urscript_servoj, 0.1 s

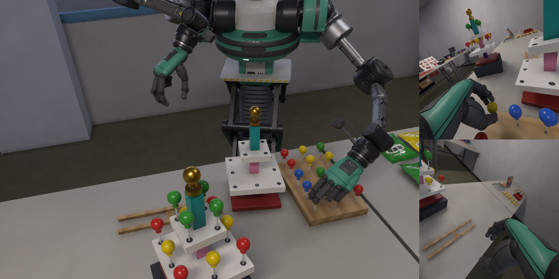R joints 132 44 -118 112 77 -88 111, 507 -188 323, 6 6 -100, 70 -71 0, 45, tips 15 17 125, 23 77 125, 7 77 125, -10 41 66, -22 39 59. L joints 43 43 -38 70 96 -48 -33, 603 229 91, 4 -40 -92, -84 49 -25, 22, tips 15 -28 125, 24 -65 126, 6 -66 125, -10 -40 66, -22 -39 59. Torso joints 291. Base. Camera 1322 111 754, -80 -20 -56, -21 98 -6
servoj([2.2974, 0.7626, -2.0575, 1.9574, 1.3483, -1.5283, 1.9390]) # right
rq_move(135) # right
set_thumb([0.015, 0.017, 0.125]) # right
set_index([0.023, 0.077, 0.125]) # right
set_middle([0.007, 0.077, 0.125]) # right
set_ring([-0.010, 0.041, 0.066]) # right
set_little([-0.022, 0.039, 0.059]) # right
servoj([0.7476, 0.7567, -0.6617, 1.2275, 1.6748, -0.8409, -0.5733]) # left
rq_move(196) # left
set_thumb([0.015, -0.028, 0.125]) # left
set_index([0.024, -0.065, 0.126]) # left
set_middle([0.006, -0.066, 0.125]) # left
set_ring([-0.010, -0.040, 0.066]) # left
set_little([-0.022, -0.039, 0.059]) # left
set_torso([0.291])
set_base([0.000, 0.000, 0.0000])

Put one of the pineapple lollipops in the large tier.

set_thumb([0.015, 0.017, 0.124]) # right
set_index([0.024, 0.076, 0.126]) # right
set_ring([-0.010, 0.041, 0.065]) # right
set_little([-0.021, 0.039, 0.059]) # right
servoj([0.7483, 0.7567, -0.6623, 1.2279, 1.6734, -0.8409, -0.5719]) # left
rq_move(216) # left
set_thumb([0.015, -0.030, 0.124]) # left
set_index([0.024, -0.062, 0.125]) # left
set_middle([0.006, -0.061, 0.125]) # left
set_little([-0.021, -0.039, 0.059]) # left
set_base([0.000, 0.000, 0.0002])
